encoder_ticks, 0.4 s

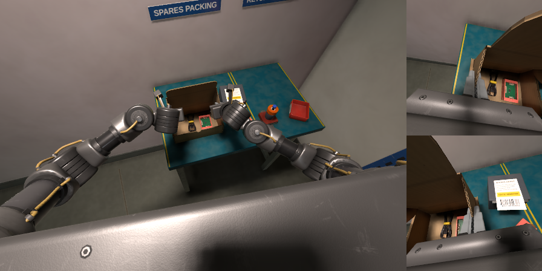R joints 23 26 -51 105 11 -64 -140, 594 -160 132, 78 8 -63, 11 -99 2, 2. L joints 41 13 -61 96 -46 -84 -72, 578 54 134, 67 4 -74, 4 -100 -1, 2. Torso joints 863. Base. Camera 115 -11 742, 48 -8 -87, -17 -99 0
2306,2341,1473,3246,2168,1318,455,2,2517,2194,1354,3138,1529,1092,1228,2,863,0,0,2048

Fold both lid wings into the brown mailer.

2321,2342,1258,3193,2569,1466,339,0,2690,2196,948,3130,1738,1066,1468,0,863,0,0,2048
